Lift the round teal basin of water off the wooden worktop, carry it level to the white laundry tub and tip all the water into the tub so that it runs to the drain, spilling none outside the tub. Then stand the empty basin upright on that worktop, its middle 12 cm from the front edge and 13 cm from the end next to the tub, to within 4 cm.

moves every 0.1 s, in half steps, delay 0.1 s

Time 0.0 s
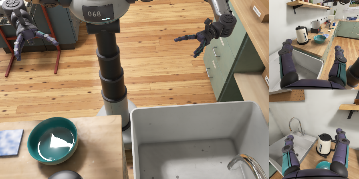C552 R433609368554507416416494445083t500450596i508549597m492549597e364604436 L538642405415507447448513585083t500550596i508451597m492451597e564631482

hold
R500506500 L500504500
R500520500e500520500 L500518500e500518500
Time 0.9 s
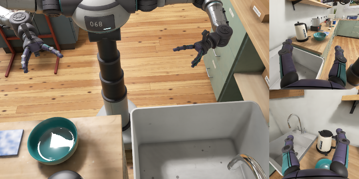C552 R433621368554507416416494445083t500450596i508549597m492549597e364615436 L538654405415507447448513585083t500550596i508451597m492451597e564642482

hold
hold
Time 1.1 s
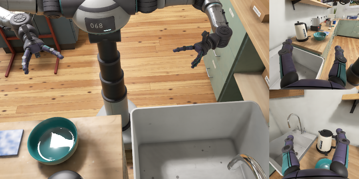C552 R433621368554507416416494445083t500450596i508549597m492549597e364617436 L538654405415507447448513585083t500550596i508451597m492451597e564644482

hold
L490502496504498501500t500499500i500502500m500502500
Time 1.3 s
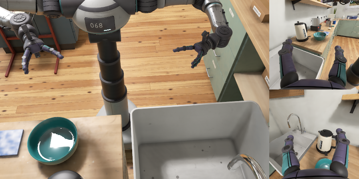C552 R433621368554507416416494445083t500450596i508549597m492549597e364616436 L538654405415507447448513585083t500550596i508451597m492451597e564643482

L477506490507496504500t500495500i500505500m500505500
L461512478516492506500t500492500i500508500m500508500
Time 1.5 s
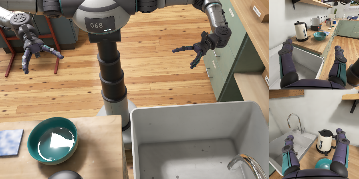C552 R433621368554507416416494445083t500450596i508549597m492549597e364616436 L536655404416508446447511584083t500549596i508452597m492452597e564643482

L450520460523488507500t500489500i500510500m500510500
L440530438530484511500t500489500i500511500m500511500
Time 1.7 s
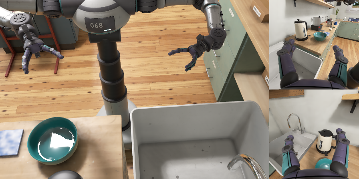C552 R433621368554507416416494445083t500450596i508549597m492549597e364616436 L531656401418509444444504583076t500544596i508457597m492457597e564643481

L434538421535482515500t500491500i500510500m500510500
L424540414535480515500t500493500i500504500m500504500
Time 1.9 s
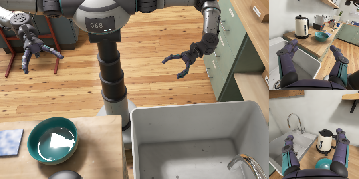C552 R433621368554507416416494445083t500450596i508549597m492549597e364616436 L525660394421512440439492579063t500537596i508463597m492463597e565642475

L414538416535480513500t500497500i500500499m500500499
L404538424533482511500t500498501i500506500m500506500
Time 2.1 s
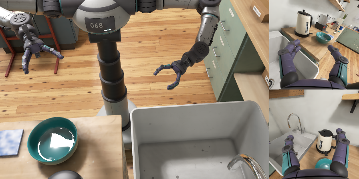C552 R433621368554507416416494445083t500450596i508549597m492549597e364616436 L514665382425517436434475571056t500533596i508466597m492466597e565638458

L396536433533482511500t500505500i500501500m500501500
L389530447532482513500t500502499i500502500m500502500
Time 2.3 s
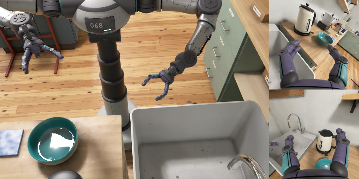C552 R433621368554507416416494445083t500450596i508549597m492549597e364616436 L505669376428521434431467565054t500533597i508468597m492468597e563638452

L385526463532482513500t500498499e454586431
L384522476535482513500t500488499i500509499m500509499e440590438
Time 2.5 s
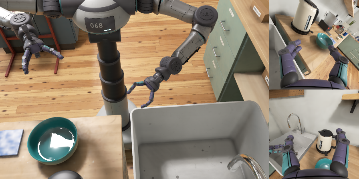C552 R433621368554507416416494445083t500450596i508549597m492549597e364616436 L493672372431526433429457556056t500536596i508468597m492468597e559644443

L383518483535480515500t500499500i500501500m500501500e425582437
L384518497539478517500t500499500i500499500m500499500
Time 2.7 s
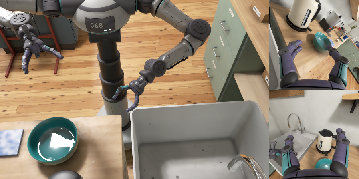C552 R433621368554507416416494445083t500450596i508549597m492549597e364616436 L477675369434533432429444542044t500529596i508473596m492473596e549658433

L389514509540476515500t500503500
L402514522542476516500
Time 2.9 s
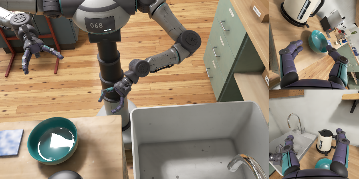C552 R433621368554507416416494445083t500450596i508549597m492549597e364616436 L468676370437538432429437530049t500531596i508470597m492470597e544662430

L416516527543476518500
L427524520543476518500e421534480
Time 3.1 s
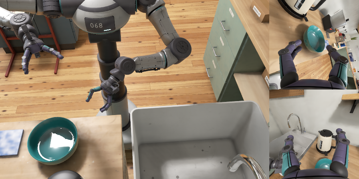C552 R433621368554507416416494445083t500450596i508549597m492549597e364616436 L458678372441545433431429513051t500532596i508469597m492469597e535666425

L434530507545476516500e423528484
L442536493545478516500e426520486
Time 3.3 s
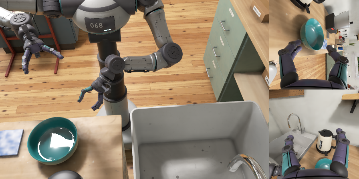C552 R433621368554507416416494445083t500450596i508549597m492549597e364616436 L450681374443552436436424495051t500532596i508469597m492469597e526670423

L448540483542478516500
L460540482538480515500
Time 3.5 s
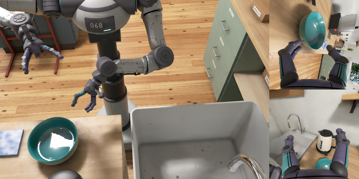C552 R433621368554507416416494445083t500450596i508549597m492549597e364617436 L444685373445559441441422477051t500532596i508469597m492469597e518672422

L472534486532484513500
L485524489522488509500
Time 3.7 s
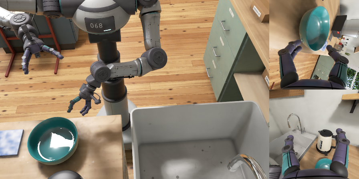C552 R433621368554507416416494445083t500450596i508549597m492549597e364617436 L440690371446564445448424463051t500532596i508469597m492469597e512673421

L493516493513492504500
L497508497506496503500
